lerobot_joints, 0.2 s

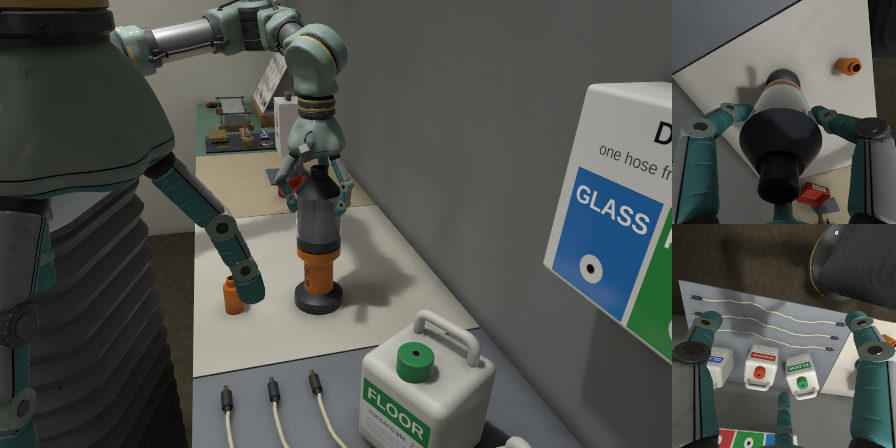R joints -24 133 31 111 -81 92 99, 405 -328 360, 0 0 -100, 0 100 0, 142, tips 0 -82 147, 71 41 147, -71 41 147. L joints 105 41 -104 109 -112 99 -119, 468 196 210, 0 0 -100, -91 -42 0, 72, tips 0 41 146, 40 -23 146, -38 -23 146. Torso joints 358. Base. Camera 546 -530 526, -5 90 -44, 100 7 2
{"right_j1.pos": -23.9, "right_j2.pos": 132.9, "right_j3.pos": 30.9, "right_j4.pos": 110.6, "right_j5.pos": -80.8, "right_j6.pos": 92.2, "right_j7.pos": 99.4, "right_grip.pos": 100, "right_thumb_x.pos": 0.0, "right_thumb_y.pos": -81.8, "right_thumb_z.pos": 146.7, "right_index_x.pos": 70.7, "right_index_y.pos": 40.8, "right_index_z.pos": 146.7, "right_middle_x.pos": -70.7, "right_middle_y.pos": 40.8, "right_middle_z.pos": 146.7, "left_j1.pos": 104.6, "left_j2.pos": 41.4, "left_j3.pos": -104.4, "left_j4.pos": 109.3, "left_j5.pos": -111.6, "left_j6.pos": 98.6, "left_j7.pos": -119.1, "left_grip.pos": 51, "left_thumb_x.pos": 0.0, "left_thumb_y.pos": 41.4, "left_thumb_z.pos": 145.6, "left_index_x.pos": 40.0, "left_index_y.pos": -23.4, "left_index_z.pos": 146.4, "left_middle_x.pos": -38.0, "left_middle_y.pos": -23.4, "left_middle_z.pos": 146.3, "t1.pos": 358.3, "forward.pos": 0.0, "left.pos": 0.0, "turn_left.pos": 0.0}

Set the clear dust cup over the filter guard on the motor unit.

{"right_j1.pos": -23.9, "right_j2.pos": 133.0, "right_j3.pos": 31.0, "right_j4.pos": 110.6, "right_j5.pos": -80.7, "right_j6.pos": 92.2, "right_j7.pos": 99.5, "right_grip.pos": 100, "right_thumb_x.pos": 0.0, "right_thumb_y.pos": -81.8, "right_thumb_z.pos": 146.7, "right_index_x.pos": 70.7, "right_index_y.pos": 40.8, "right_index_z.pos": 146.8, "right_middle_x.pos": -70.7, "right_middle_y.pos": 40.8, "right_middle_z.pos": 146.8, "left_j1.pos": 106.3, "left_j2.pos": 41.5, "left_j3.pos": -107.2, "left_j4.pos": 109.8, "left_j5.pos": -109.8, "left_j6.pos": 96.0, "left_j7.pos": -144.8, "left_grip.pos": 40, "left_thumb_x.pos": 0.0, "left_thumb_y.pos": 10.4, "left_thumb_z.pos": 135.2, "left_index_x.pos": -2.1, "left_index_y.pos": -0.7, "left_index_z.pos": 127.4, "left_middle_x.pos": 3.6, "left_middle_y.pos": -1.7, "left_middle_z.pos": 127.3, "t1.pos": 358.2, "forward.pos": 0.0, "left.pos": 0.2, "turn_left.pos": 0.0}
